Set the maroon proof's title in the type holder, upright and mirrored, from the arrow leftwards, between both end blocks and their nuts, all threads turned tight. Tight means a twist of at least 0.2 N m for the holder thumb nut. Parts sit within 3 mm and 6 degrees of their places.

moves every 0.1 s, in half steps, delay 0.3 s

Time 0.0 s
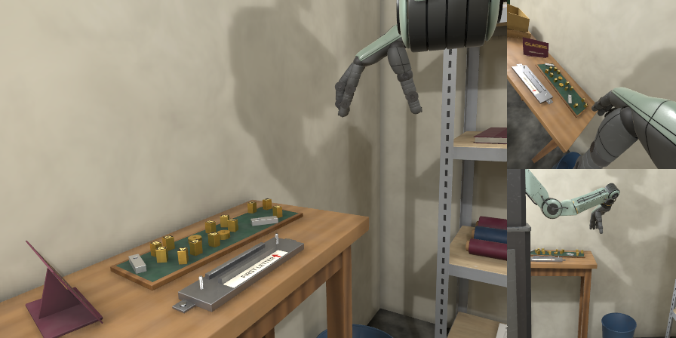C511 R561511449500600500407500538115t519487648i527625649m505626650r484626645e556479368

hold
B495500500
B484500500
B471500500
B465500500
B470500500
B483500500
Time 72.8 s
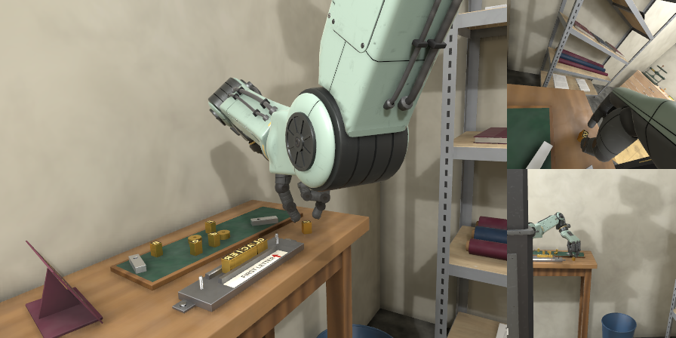C511 R522559439504600502599496516011t520535648i521578650m508551585r487548578e522513350

R504498501500422500500
R504500501500422500500
R502500501502426501500
R502502501501430502500
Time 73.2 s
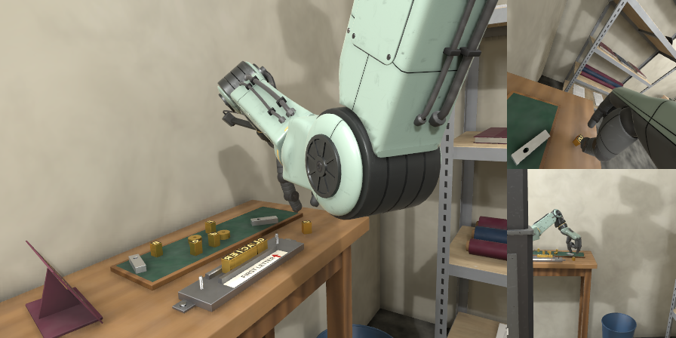C511 R522554440503600503585496553011t520535648i521578650m508552588r487548580e527518340

R501502502501434502500
R501500502501436502500
R502500501500438500500
R503500503500438500500
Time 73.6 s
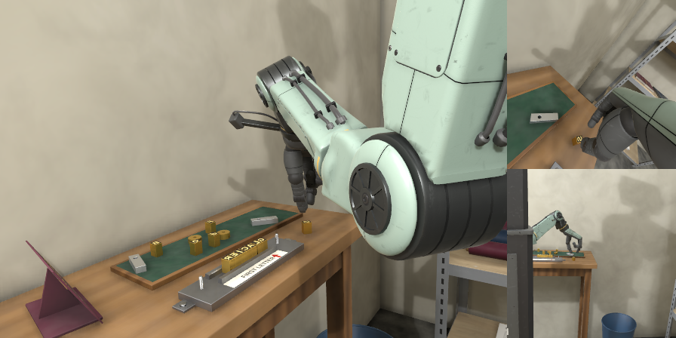C511 R523554440501600503542496591011t520535648i521578650m508552589r487548580e534522329

R501500502499438502500
R501500502499438502500
R503502503499438502500
R503502503499436502500
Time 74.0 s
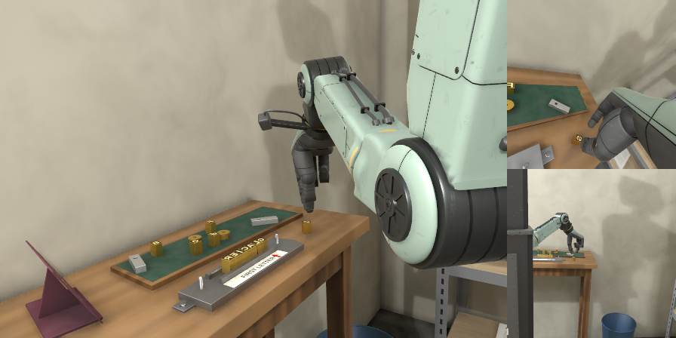C511 R523554440500600504495496600011t520535648i521578650m508552589r487548580e538523326

R501500502500434500500
R502502501500430500500
R504502501499426502500
R503502503498424501500
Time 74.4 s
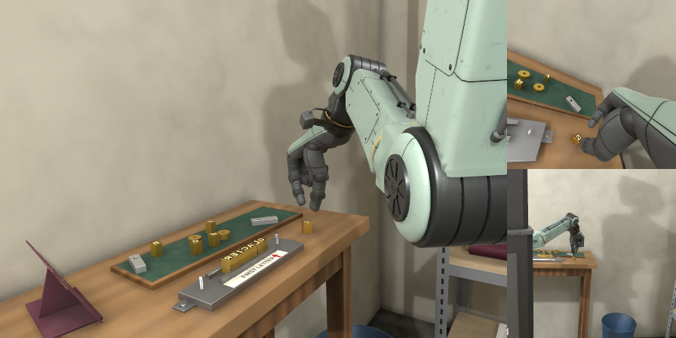C511 R524554441498600503449496586011t520535648i521578650m508552589r487548580e541521333

R503504503498420499500
R501504502498422499500
R501502502498426499500
R501500502500440500500
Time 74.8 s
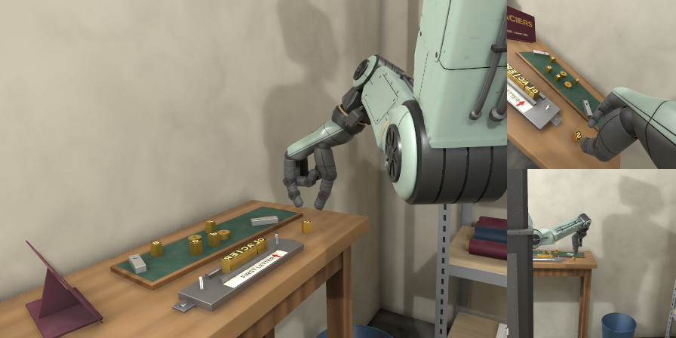C511 R524554441497600502411496546011t520535648i521578650m508552589r487548580e546516347

R502500501500460500500
R500500500498478499500
hold
hold
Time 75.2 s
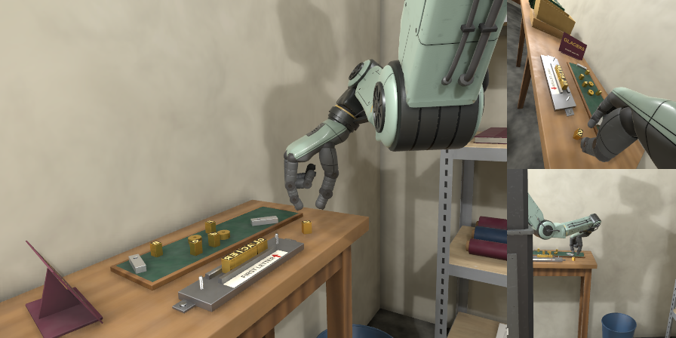C511 R524555442496600500400496493011t520535648i521578650m508552589r487548580e547505364

hold
R497506497
R493514494500502500500
R492524493
